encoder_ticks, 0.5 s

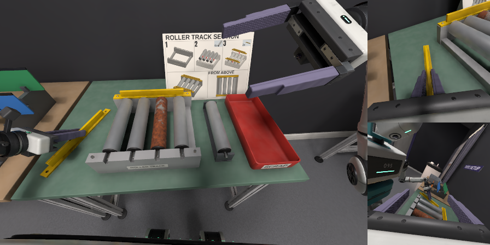R joints 51 34 -10 105 -56 88 -54, 391 -87 1154, -16 97 -19, 91 22 34, 128. L joints -13 34 35 120 -120 76 -20, 454 431 827, 71 -18 -68, -25 -97 0, 17. Torso joints 287. Base. Head 2 49. Camera 148 3 1254, 66 3 -75, 4 -100 0
2632,2438,1929,3238,1412,3045,1437,128,1898,2437,2441,3409,677,2914,1818,17,287,0,0,2048,2073,2602

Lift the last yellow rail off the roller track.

2632,2438,1930,3237,1413,3045,1437,128,1907,2451,2446,3418,685,2930,1836,32,287,0,0,2048,2073,2602
